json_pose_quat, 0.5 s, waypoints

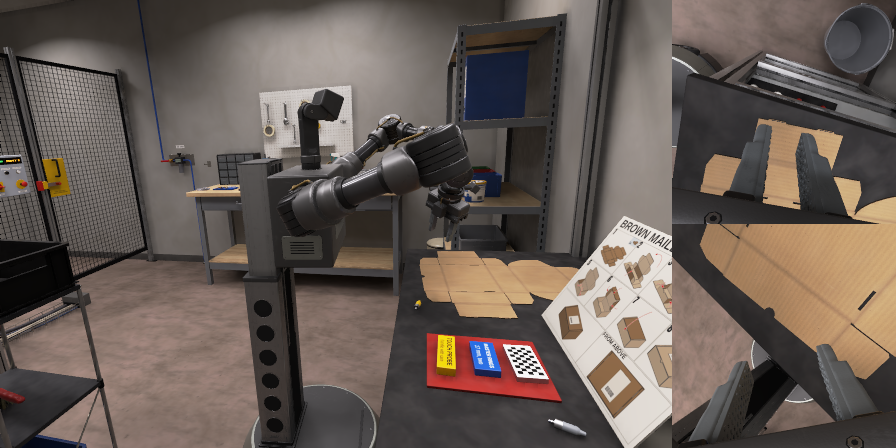R 443 -82 183, -11 40 -91, 68 -63 -36, 52. L 516 334 166, 1 0 -100, 100 -3 1, 22. Base. Camera 281 -1149 476, -13 96 -24, 99 13 -5
{"right": {"position": [0.443, -0.082, 0.183], "rotation": [0.209, -0.904, -0.373, -0.025], "gripper": 0.052}, "left": {"position": [0.516, 0.334, 0.166], "rotation": [0.001, 0.718, 0.696, 0.004], "gripper": 0.022}, "base": [0.000, 0.000, 0.000]}

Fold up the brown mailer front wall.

{"right": {"position": [0.492, -0.060, 0.137], "rotation": [0.252, -0.965, 0.049, 0.055]}, "left": {"position": [0.513, 0.331, 0.165], "rotation": [0.005, 0.718, 0.696, -0.001], "gripper": 0.000}}
